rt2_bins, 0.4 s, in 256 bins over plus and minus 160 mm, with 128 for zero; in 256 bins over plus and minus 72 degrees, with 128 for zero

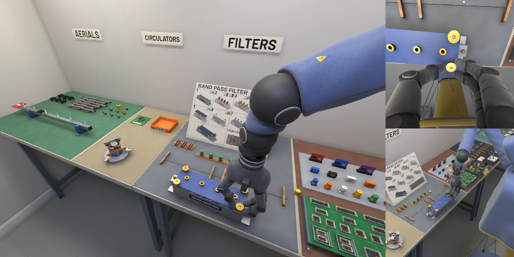R 466 -13 93, 0 0 -100, -11 -99 0, 21, tips 0 -23 177, 15 20 178, -15 21 178. Camera 139 25 577, 78 27 -57, 32 -95 0

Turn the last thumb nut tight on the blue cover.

0 126 128 129 128 128 202 220 128 128 128 128 128 128 128 128 128
